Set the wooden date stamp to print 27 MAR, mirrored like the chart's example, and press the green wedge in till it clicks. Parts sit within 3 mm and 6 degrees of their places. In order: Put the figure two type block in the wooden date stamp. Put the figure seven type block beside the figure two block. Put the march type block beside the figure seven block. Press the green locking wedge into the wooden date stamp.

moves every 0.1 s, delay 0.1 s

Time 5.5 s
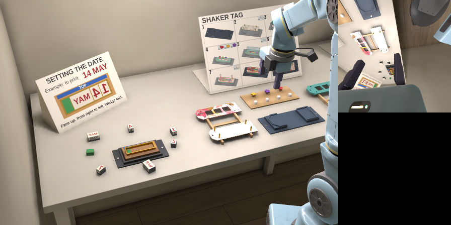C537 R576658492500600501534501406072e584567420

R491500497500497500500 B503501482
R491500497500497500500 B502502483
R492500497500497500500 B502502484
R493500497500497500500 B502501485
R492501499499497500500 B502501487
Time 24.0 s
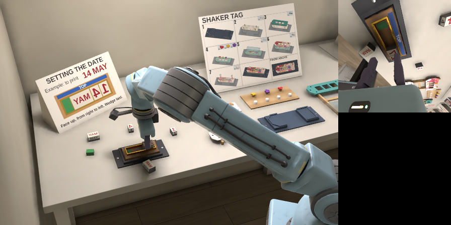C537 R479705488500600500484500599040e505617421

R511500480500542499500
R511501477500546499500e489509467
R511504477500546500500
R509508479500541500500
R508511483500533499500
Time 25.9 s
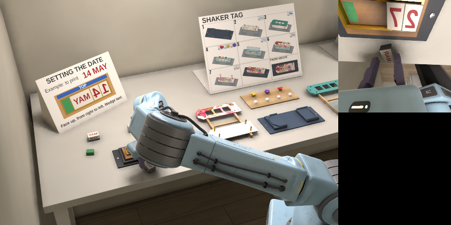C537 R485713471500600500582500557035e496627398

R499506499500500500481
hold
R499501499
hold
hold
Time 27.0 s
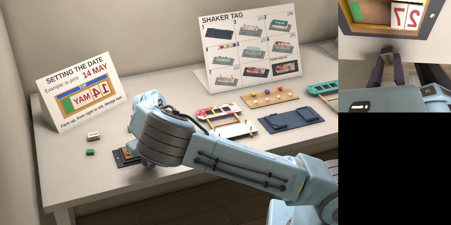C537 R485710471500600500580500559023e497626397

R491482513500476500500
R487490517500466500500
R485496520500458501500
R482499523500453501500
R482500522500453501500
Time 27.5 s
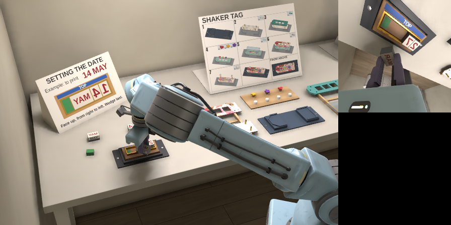C537 R479703479500600500533500594023e501618407

R484501518500459501500
R487501514500467501500
R491502509500477500500
R495502506500485500500
R497502503500493500500
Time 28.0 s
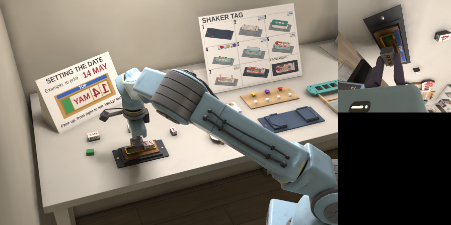C537 R472704487500600500471500596023e504618420

R499501501
hold
hold
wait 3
R500501500
R500503500500500499500
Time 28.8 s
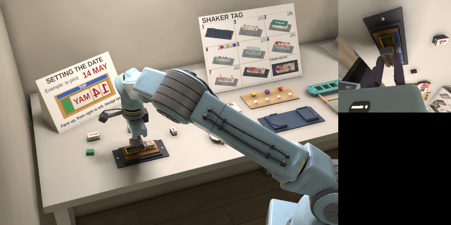C537 R471704488500600500468500595023e504618421

R500505499501499498500
R500505500
R500505500500500500500
R500505500
R500505500
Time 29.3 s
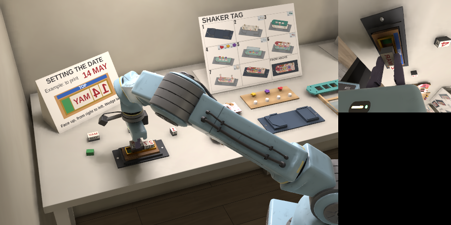C537 R471707488501600500467500594023e503620421

R500505500
R500506500
R501505500
R502503500
R502502501
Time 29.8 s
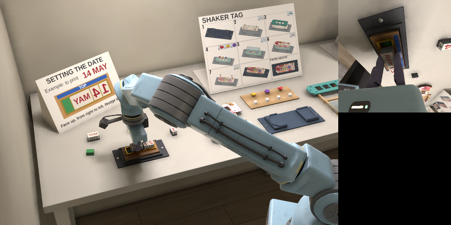C537 R471710488501600500467500594023e502621422

R501501501500500500510
R500501501500500500508
hold
hold
hold
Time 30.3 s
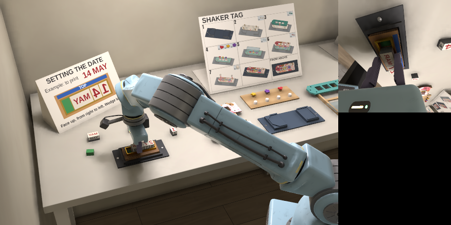C537 R472710488501600500467500594031e502622422

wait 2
R500495500
R499490500e500498497
R496487500500496500500
R490488499500491500509
R481492499501482498500
R470497498504473494500
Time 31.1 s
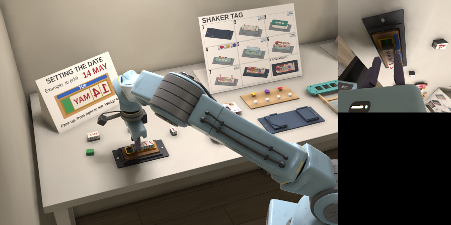C537 R470705488501600501461500592031e503620421

R459500496509465489500
R452501495515459486500
R448502495520456486500
R449504495521456489500
R456507495518461494500
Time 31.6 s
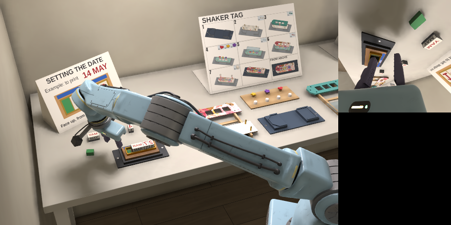C537 R447705486514595527412500548040e496634417

R464511495513466498500
R475511496508475500500
R486508498503485501500
R493504499501493501500
hold
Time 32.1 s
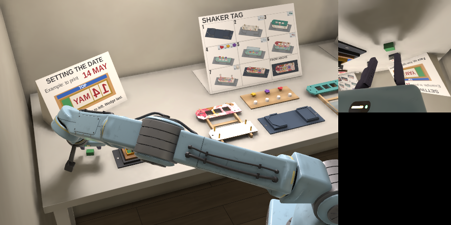C537 R430709483498587550400500495040e493640411

hold
hold
hold
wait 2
R501507500500500500495
R502513500
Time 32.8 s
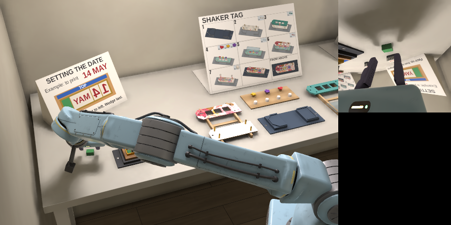C537 R430710483496587550400500493040e493640410

R502515500
R501512500
R501509500
R501506500500500500481
R501503500
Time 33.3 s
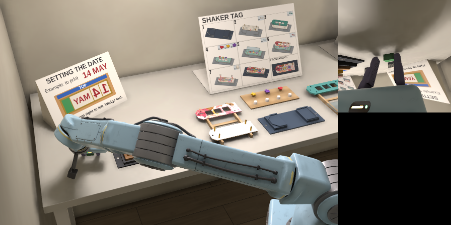C537 R430716484497587550400500493033e492643410

hold
hold
R501496500
R501490500
R501481500500498500490
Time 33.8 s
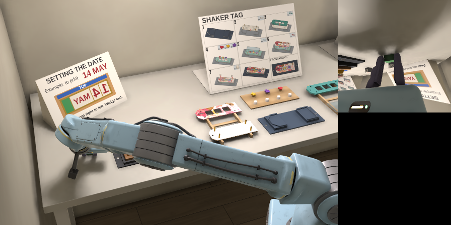C537 R431715484496587550400500493023e492643410

R502474500499494500500
R506472499498485500500
R511475498496477499500
R515484496491470497500
R517492496487464494500
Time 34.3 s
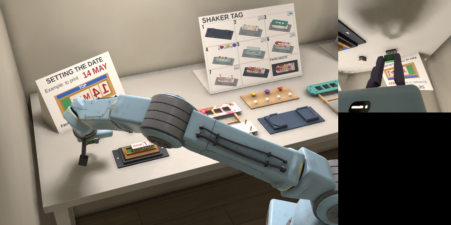C537 R434703483485589543406500467023e498627411

R519496496486460491500
R520497496487459489500
R521498496488458487500
R523499498489457484500
R525500499493455483500
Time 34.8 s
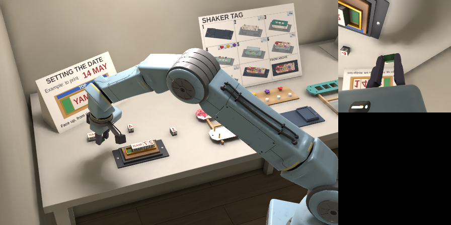C537 R445701481486599508454501411023e512613434

R525501499496455485500
R522500499498465482500
R517501500501481476500
R513502500503490471500
R513501500504493470500
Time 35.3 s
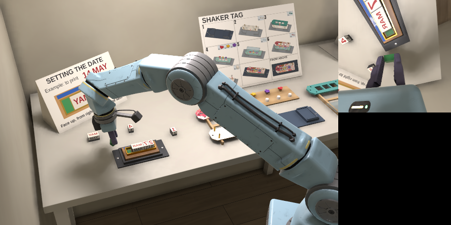C537 R457701480521598503513500401023e511618440

R513501500505493470500
R513501500506494469500
R513502500507494469500
R513502499508493469500
R511502499508493473500
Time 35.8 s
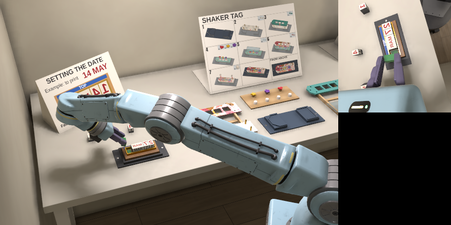C537 R464701481569571517525499403023e498642433

R508504499507494481500
R506503499504495489500
hold
hold
hold
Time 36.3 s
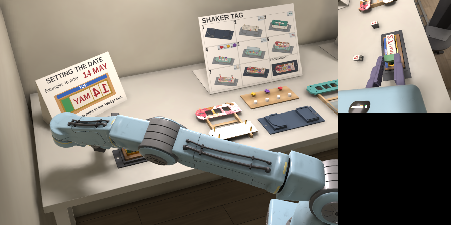C537 R467702480582550528532500405023e494655428

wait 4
R500501500
R500503499500499500500
R500505498500499501500
R499505499
R500504500
R501505501
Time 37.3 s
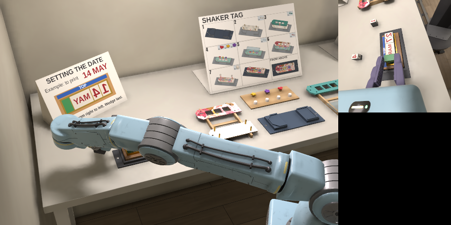C537 R467704480581551529533500406023e494655427

R500504500
R500505500
R500505500
R501505500
R500504500
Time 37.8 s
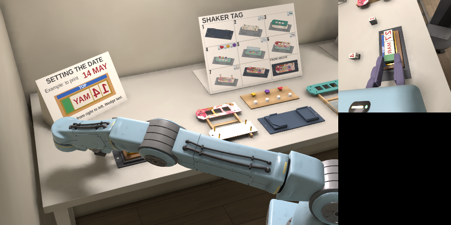C537 R467707480581551529533500406023e494656427

R500504500
R500503500
R500502500
hold
hold
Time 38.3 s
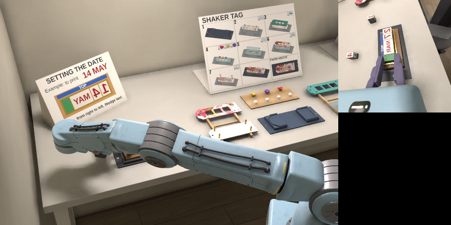C537 R467708480581551529533500406023e494658428

hold
R500501500
R500503500
R500504500
R500505500
R500506500
hold
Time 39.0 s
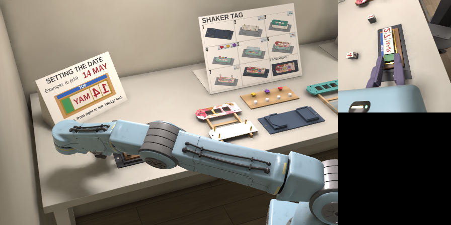C537 R467709480581551529533501406023e494658428

R500506500
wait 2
R500503500
R500501500499500500510
R501500500499500500507
hold
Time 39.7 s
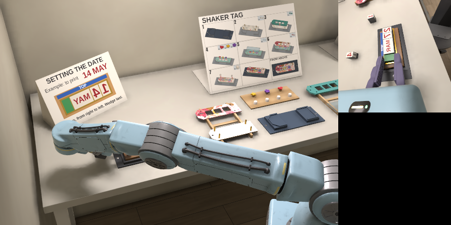C537 R467709480581551529533501406023e494659428

hold
hold
R500496499
R500491498
R500483498500500501500
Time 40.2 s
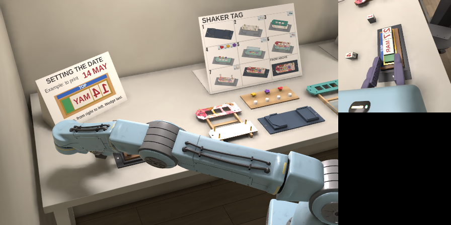C537 R467708480581551529533500406030e494657427

R499476499499500502540
R498466500498500506540
R497462499497500509540
R497464499496500512500
R497472499495500513500
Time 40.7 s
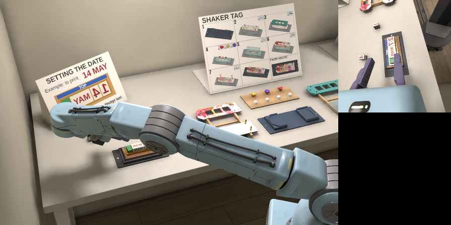C537 R467694479577558527533500406054e496642426

R497480499496500510500
R498488499498500506500
R499495500
hold
hold
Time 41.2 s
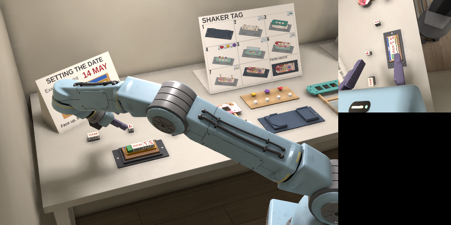C537 R466684479567571524533500406071e500629427

hold
hold
hold
hold
hold
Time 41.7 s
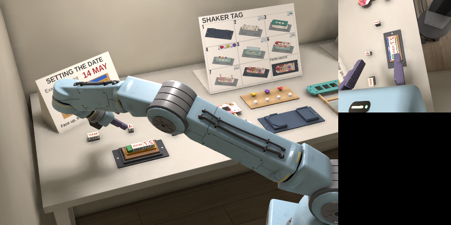C537 R466684479567571524533500406071e500629427

hold
hold
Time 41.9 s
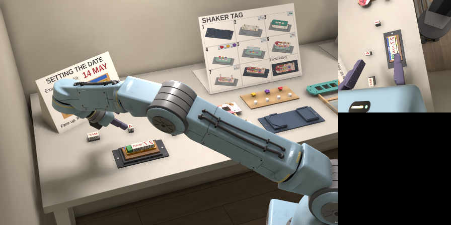C537 R466684479567571524533500406071e500629427

hold
hold
hold
hold
hold
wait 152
done
